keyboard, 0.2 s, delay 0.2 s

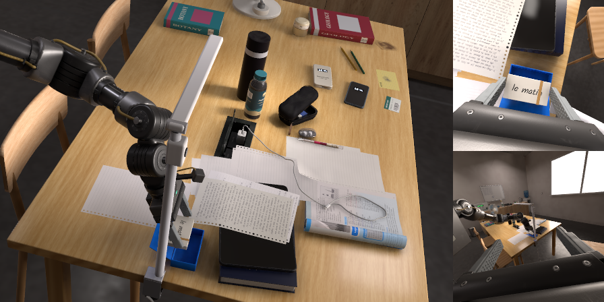R -560 589 416, 79 7 61, 61 -11 -78, 110. L 46 998 889, 43 90 -6, -15 0 -99, 89. Camera 1072, 10 64 76, 99 -15 0

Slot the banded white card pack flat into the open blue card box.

L> d4 f3 s2 x6
